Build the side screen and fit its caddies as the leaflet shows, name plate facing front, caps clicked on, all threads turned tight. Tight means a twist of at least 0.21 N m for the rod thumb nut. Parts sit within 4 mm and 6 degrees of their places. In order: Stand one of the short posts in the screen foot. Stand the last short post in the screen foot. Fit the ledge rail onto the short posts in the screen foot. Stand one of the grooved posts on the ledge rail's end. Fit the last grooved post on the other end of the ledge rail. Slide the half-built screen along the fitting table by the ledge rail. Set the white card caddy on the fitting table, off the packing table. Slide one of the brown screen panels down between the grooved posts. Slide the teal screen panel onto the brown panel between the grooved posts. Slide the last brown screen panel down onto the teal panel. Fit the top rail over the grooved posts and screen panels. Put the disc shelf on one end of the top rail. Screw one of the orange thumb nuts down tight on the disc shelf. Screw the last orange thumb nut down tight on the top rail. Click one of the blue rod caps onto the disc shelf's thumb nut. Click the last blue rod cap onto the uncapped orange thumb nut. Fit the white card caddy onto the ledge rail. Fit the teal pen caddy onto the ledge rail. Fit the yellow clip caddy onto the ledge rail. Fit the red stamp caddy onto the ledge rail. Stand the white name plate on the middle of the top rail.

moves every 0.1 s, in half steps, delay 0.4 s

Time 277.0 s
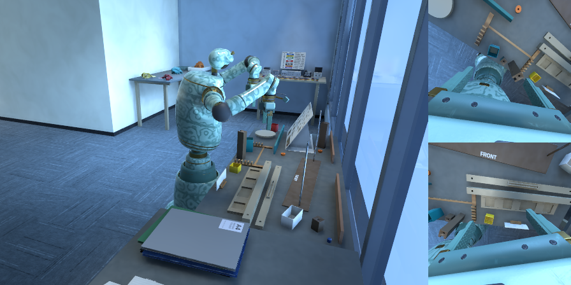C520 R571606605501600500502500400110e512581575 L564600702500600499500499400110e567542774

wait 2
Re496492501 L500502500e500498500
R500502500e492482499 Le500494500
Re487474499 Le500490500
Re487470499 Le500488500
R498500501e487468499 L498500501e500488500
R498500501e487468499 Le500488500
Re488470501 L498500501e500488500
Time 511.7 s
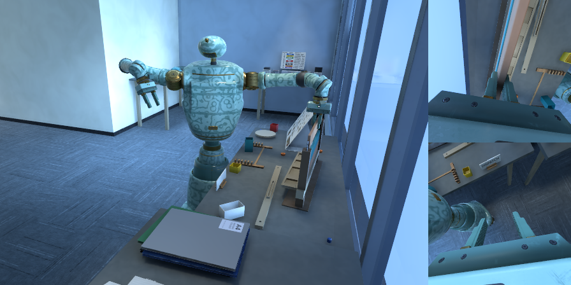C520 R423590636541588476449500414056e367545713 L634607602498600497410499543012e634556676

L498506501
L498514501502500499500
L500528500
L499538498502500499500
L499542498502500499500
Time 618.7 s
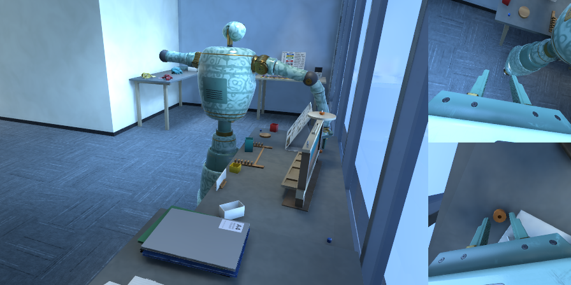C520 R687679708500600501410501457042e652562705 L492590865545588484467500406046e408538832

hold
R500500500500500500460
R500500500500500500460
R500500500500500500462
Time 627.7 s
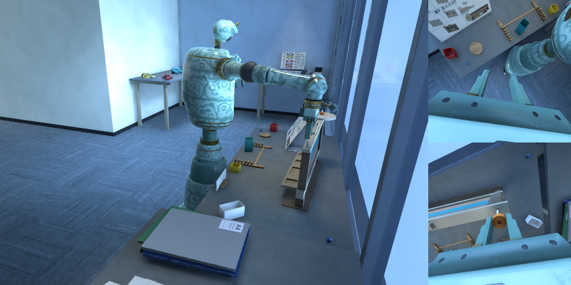C520 R604598538500600500457500410028e543536578 L555590809520588456409500458046e473538846

hold
hold
R498502501
R500504503
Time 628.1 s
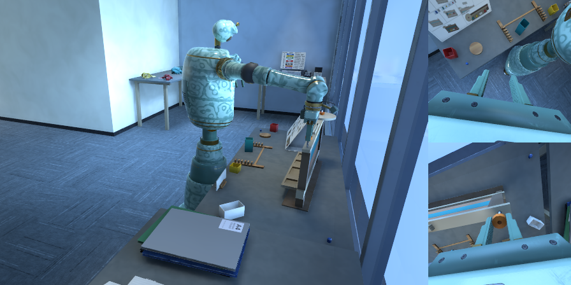C520 R605600539501600501458501409028e544537578 L555590809520588456409500458046e473538846

R500506503
R498508501
R500508500
R500506500
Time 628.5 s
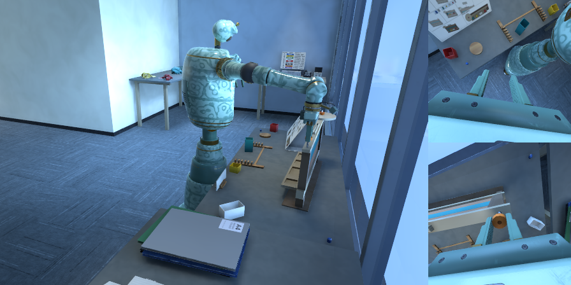C520 R605601539502600500458501409028e544537578 L555590809520588456409500458046e473538846

R500504500
hold
hold
R500504500
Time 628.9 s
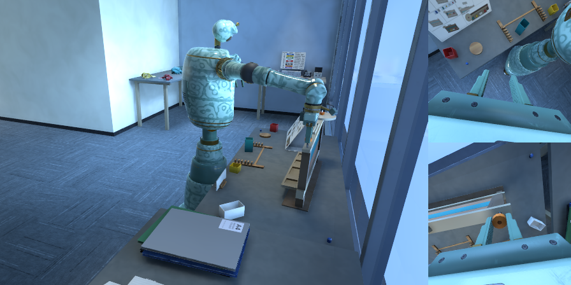C520 R605602539501600501458501409028e544537578 L555590809520588456409500458046e473538846

R500510500
R500514500
R500518500
R500516500
R500512500
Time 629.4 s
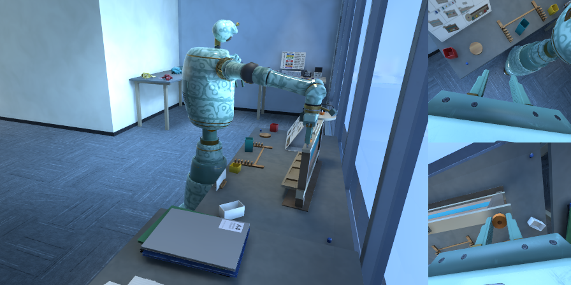C520 R605603539502600501458501409028e544537578 L555590809520588456409500458046e473538846

R500506500
hold
hold
R502502499500544500500
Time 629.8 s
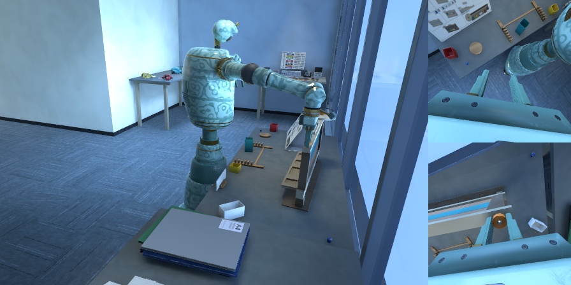C520 R605607539501600501458501409028e545538578 L555590809520588456409500458046e473538846

R502502499500590500500
R502502499500610500500
R500502500500612500500
R500502500500612500500
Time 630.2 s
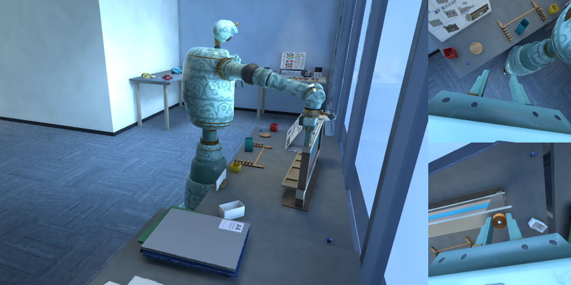C520 R604607539501600501448501415028e545538578 L555590809520588456409500458046e473538846

R500502500500612500500
R500502500500612500500
R500502500500610500500
R500502500500610500500
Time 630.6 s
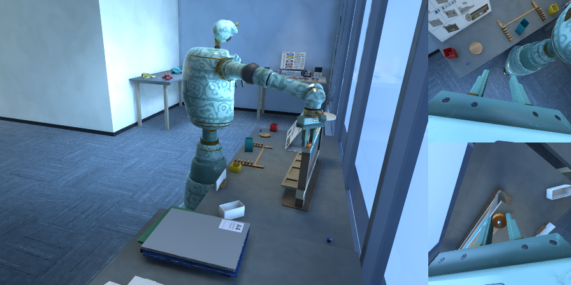C520 R605607539501600500402501479028e545538578 L555590809520588456409500458046e473538846

R500502500500612500500
R500502500500612500500
R500502500500604500500
R500502500500566500500
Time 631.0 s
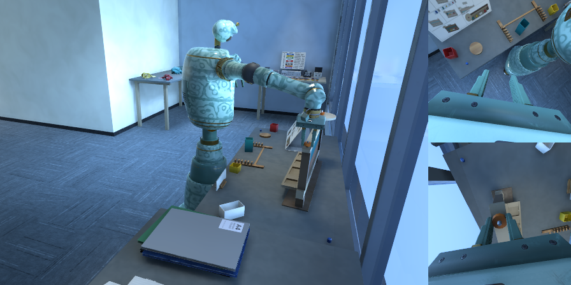C520 R605607539501600500412501547028e545537578 L555590809520588456409500458046e473538846

R500502500500526500500
hold
hold
R500502500500500500510
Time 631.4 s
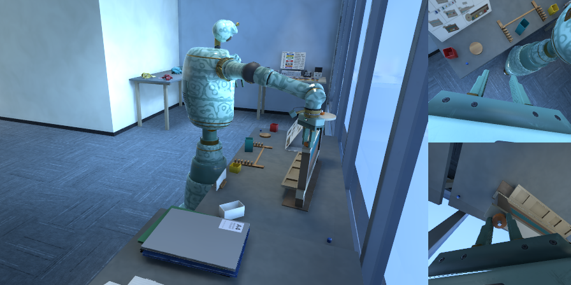C520 R605607539501600500471500596028e546537579 L555590809520588456409500458046e473538846

hold
hold
hold
R499498498500492500500
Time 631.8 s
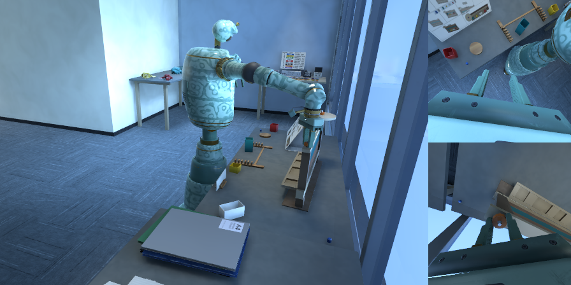C520 R605607539501600500474500596036e546537579 L555590809520588456409500458046e473538846

R499498498500454500500
R500498500502412499500
R500498500500392500500
R500500500500388500500
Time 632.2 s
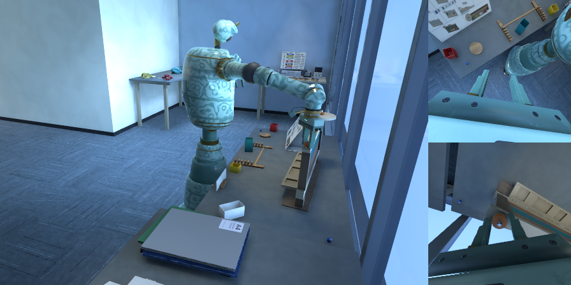C520 R605607539501600500472500596038e546537579 L555590809520588456409500458046e473538846

R500500500500388500500
R498500501500388500500
R498498501500388500500
R500498500500388500500
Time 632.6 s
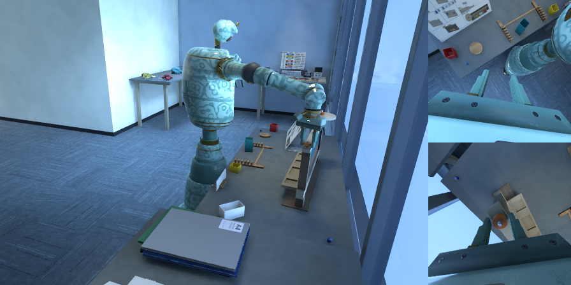C520 R605607539501600500422500562038e546537579 L555590809520588456409500458046e473538846

R500500500500388500500
R500500500500388500500
R499498498500388500500
R497500500500388500500
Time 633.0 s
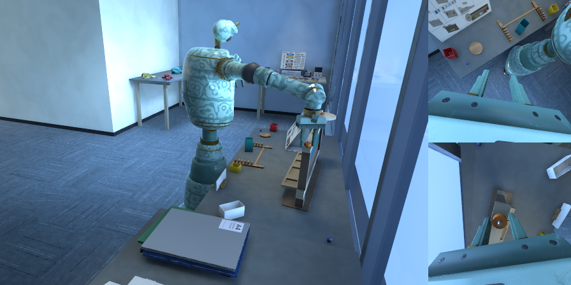C520 R605607539501600501403501475038e545537578 L555590809520588456409500458046e473538846

R498500501500388500500
R500498500500388500500
R500498500500388500500
R500500500500388500500
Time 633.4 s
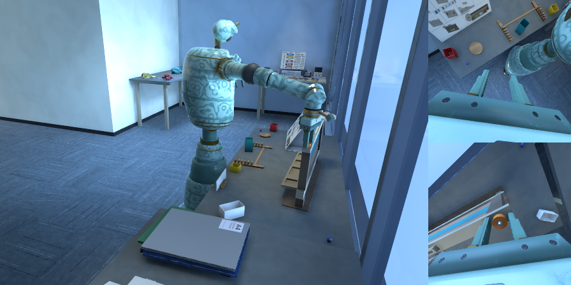C520 R605607539501600501453501412038e545538578 L555590809520588456409500458046e473538846

R500500500500388500500
R500500500500388500500
R500500500499388498500e495506496
R500500500499388498500
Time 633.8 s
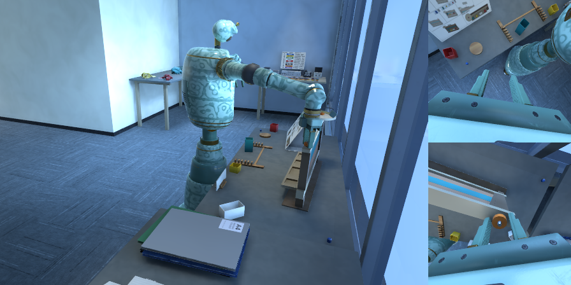C520 R605607539501600501532501405038e545538578 L555590809520588456409500458046e473538846

R500498500500388500500
R497498500500388500500
R500500500500388500500
R500500500499388498500
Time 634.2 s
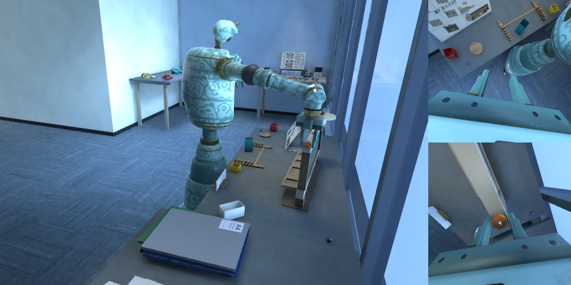C520 R605607539502600501587499450038e545539578 L555590809520588456409500458046e473538846

R500500500500388500500
R498498501500388500500
R500500500500388500500
R500500500499396498500
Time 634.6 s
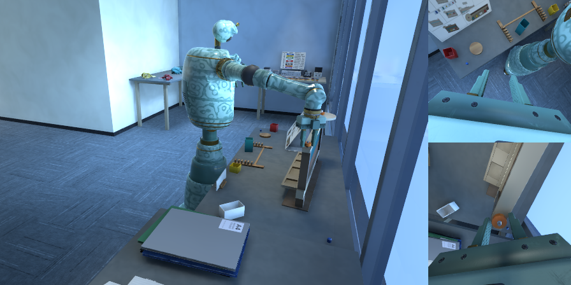C520 R605607539501600501595499530038e545540578 L555590809520588456409500458046e473538846

R500500500500434500500
R499500498500474500500
R500500500
hold
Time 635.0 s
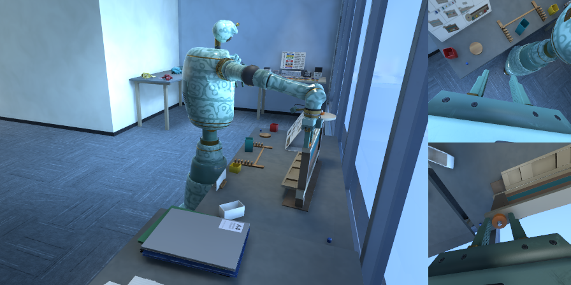C520 R605607539501600501536499593038e545540578 L555590809520588456409500458046e473538846

hold
R500500500500502500462
hold
hold
hold
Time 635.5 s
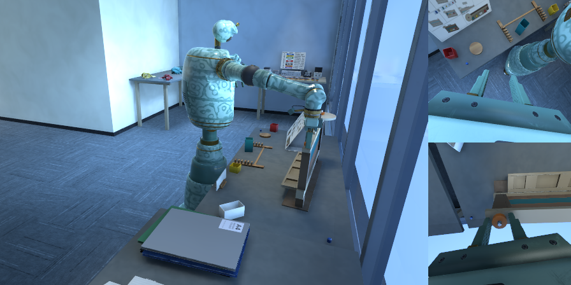C520 R605607539501600501524499597038e545540578 L555590809520588456409500458046e473538846

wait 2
R498500501500546500500
R498500501500592500500
R498500501500610500500
R498500501500612500500
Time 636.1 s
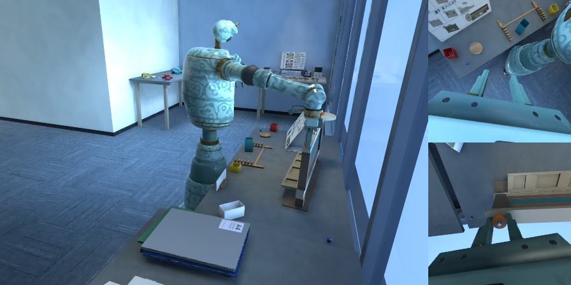C520 R605608539501600501525499597028e545540578 L555590809520588456409500458046e473538846

R498500501500614500500
R498500501500614500500
R500500500500614500500
R501500502500612500500
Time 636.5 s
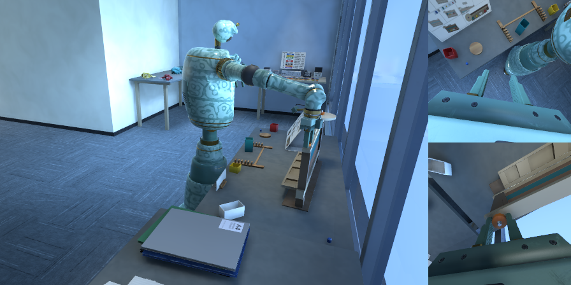C520 R605608539501600501570499571028e545539578 L555590809520588456409500458046e473538846

R501500502500612500500
R501500502500614500500
R501498502502614499500
R501498502502612499500
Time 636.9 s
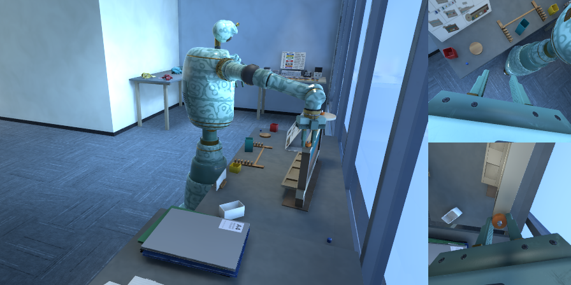C520 R605608539501600500600499496028e545539578 L555590809520588456409500458046e473538846

R501498502500612500500
R503498500500614500500e502506499
R503498500502614499500
R503498500502612499500
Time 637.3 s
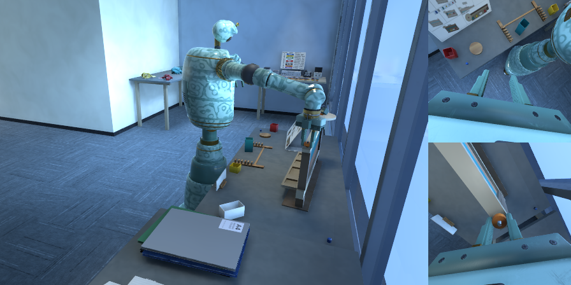C520 R604608539501600500556500417028e545538578 L555590809520588456409500458046e473538846

R502498499502612499500
R502498499502614499500
R502498499500614500500
R502498499500614500500
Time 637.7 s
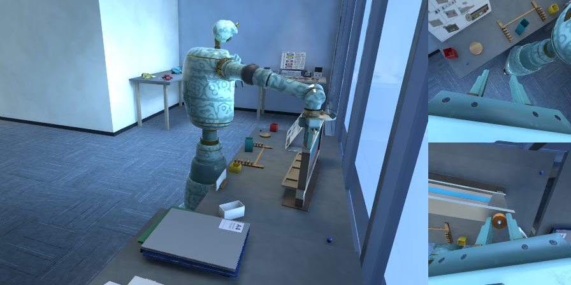C520 R604608539501600500477501403028e545538578 L555590809520588456409500458046e473538846

R502498499499614498500
R502498499499614498500
R500498497500612500500
R500498497500612500500
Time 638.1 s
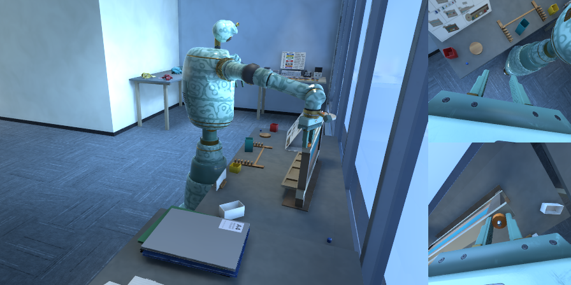C520 R604608539501600501413501451028e545538578 L555590809520588456409500458046e473538846

R500498497499614498500
R500498497499614498500
R499498498500612500500
R499498498500606500500e497502500
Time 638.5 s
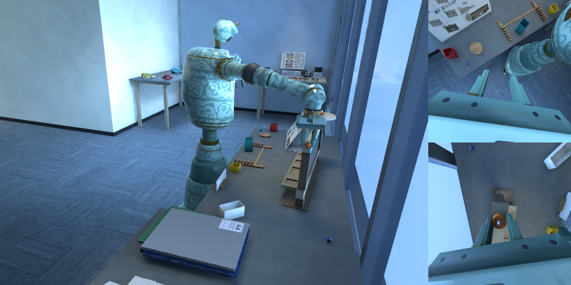C520 R605608539501600501405500531028e546538579 L555590809520588456409500458046e473538846

R499498498500568500500
hold
hold
hold
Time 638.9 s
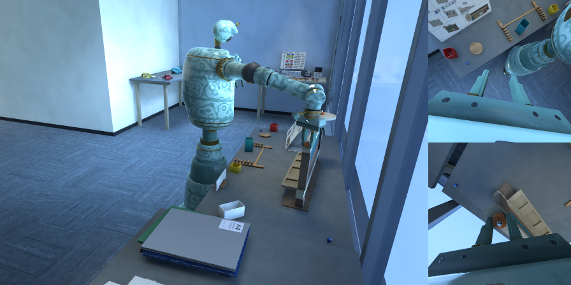C520 R605608539501600501458499591028e546537579 L555590809520588456409500458046e473538846

R499498498500500500510
hold
hold
hold
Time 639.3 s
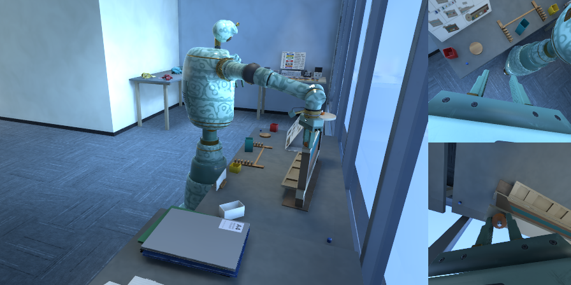C520 R605608539501600501477499597028e546538578 L555590809520588456409500458046e473538846

R500500503500476500500
R500500503500432500500
R500498500500400500500
R499500498500388500500
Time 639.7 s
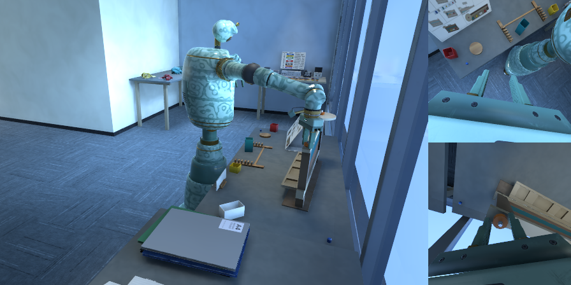C520 R605608539501600501477499597038e546538578 L555590809520588456409500458046e473538846

R500500500499388498500
R500498500499388498500
R500498500500388500500
R498500501500388500500
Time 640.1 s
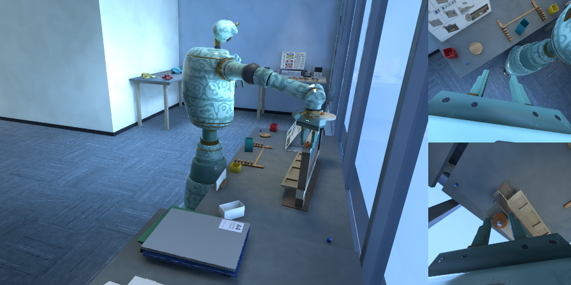C520 R605608539501600501424500565038e546538578 L555590809520588456409500458046e473538846

R500500500500388500500
R499498498500388500500
R500500500500388500500
R498500501500388500500
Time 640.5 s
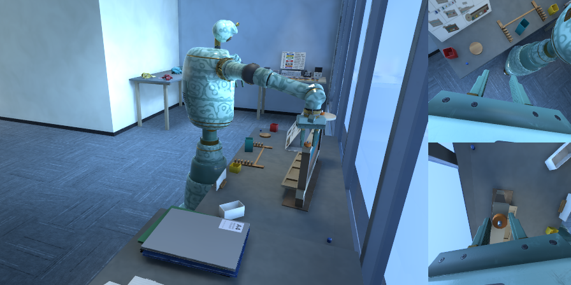C520 R605608539502600501401502489038e545538578 L555590809520588456409500458046e473538846

R498500501498388501500
R499498498500388500500
R500498500500388500500
R500500500499388498500
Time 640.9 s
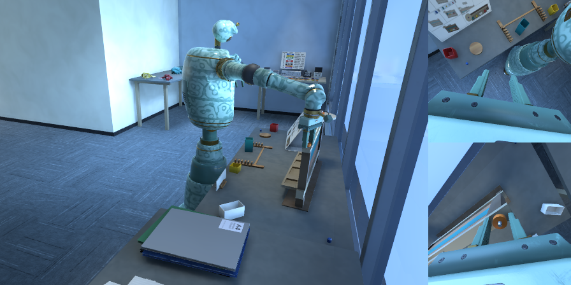C520 R605608539501600501441502420038e545538578 L555590809520588456409500458046e473538846

R500500500499388498500
R500498500500388500500
R500500500500388500500
R500500500500388500500
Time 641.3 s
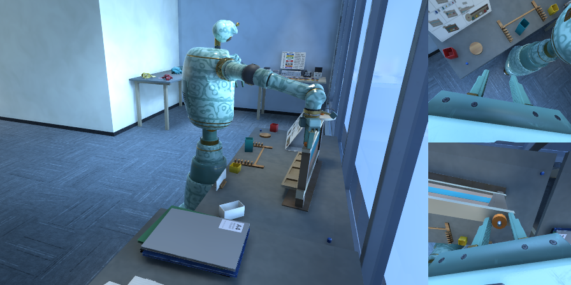C520 R605607539501600501508501400038e545539578 L555590809520588456409500458046e473538846

R498500501500388500500
R498498501500388500500
R500498500499388498500
R500500500499388498500
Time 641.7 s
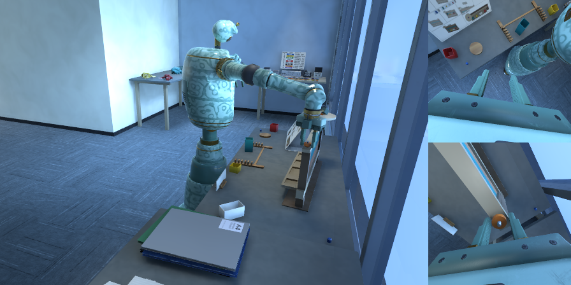C520 R605608539501600501579500438038e545539578 L555590809520588456409500458046e473538846

R499500498500388500500
R499500498500388500500
R500500500500388500500
R500498500499388498500
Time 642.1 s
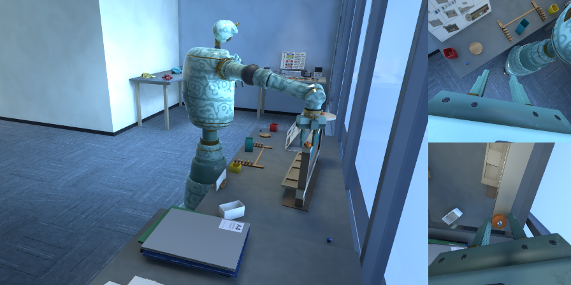C520 R605607539501600501599498516038e545539578 L555590809520588456409500458046e473538846

R500500500500412500500
R500500500500456500500
hold
hold
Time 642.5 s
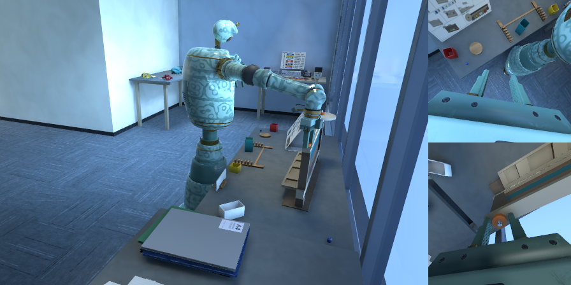C520 R605608539501600501547499588038e545539578 L555590809520588456409500458046e473538846

hold
R498500501500500500462
hold
hold
hold
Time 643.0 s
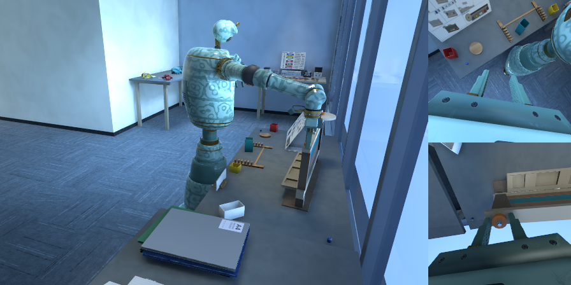C520 R605608539501600501529499596038e545539578 L555590809520588456409500458046e473538846

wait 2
R500500500500546500500
R500500500500592500500
R500500500500610500500
R500500500500610500500
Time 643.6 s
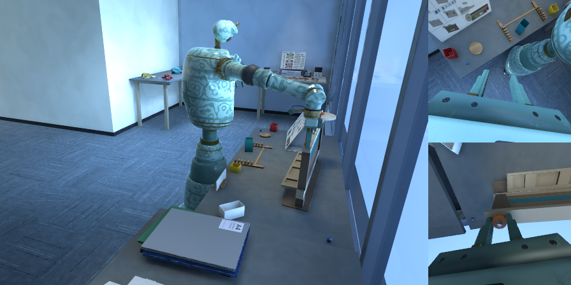C520 R605608539501600501529499596028e545539578 L555590809520588456409500458046e473538846

R500500500500612500500
R500500500500612500500
R500500500500612500500
R500500500500610500500
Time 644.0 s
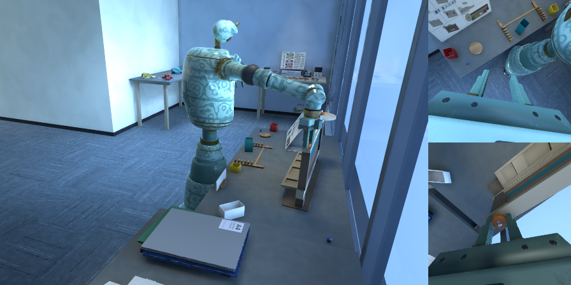C520 R605608539501600501585499553028e545539578 L555590809520588456409500458046e473538846

R500500500500610500500
R500500500500612500500
R501500502500612500500
R501498502500612500500
